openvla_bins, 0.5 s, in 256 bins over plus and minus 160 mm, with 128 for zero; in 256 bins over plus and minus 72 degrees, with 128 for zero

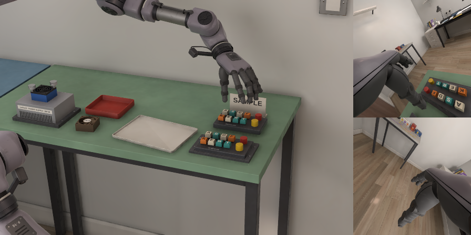R -216 275 966, 3 89 45, 84 22 -49, 96, tips 15 -12 123, 26 105 124, 5 106 125, -16 106 122, -40 102 103. L 169 -54 1692, 14 98 11, -44 -4 90, 96, tips 15 12 123, 26 -106 124, 5 -107 125, -16 -106 122, -39 -98 105. Base. Camera 860, -3 -89 -45

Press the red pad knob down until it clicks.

done
